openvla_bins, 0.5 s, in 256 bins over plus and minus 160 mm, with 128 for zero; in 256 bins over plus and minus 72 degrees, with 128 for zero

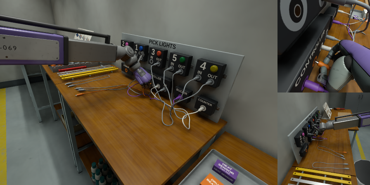R 62 -36 832, 25 60 76, 61 51 -61, 0, tips 17 38 105, 19 57 103, 7 33 70, -8 29 65, -17 31 57. Base. Camera 390, 6 -89 -46

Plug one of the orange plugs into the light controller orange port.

131 121 128 128 128 128 0 128 128 128 128 128 128 128 128 128 128 128 128 128 128 128 128 128 128
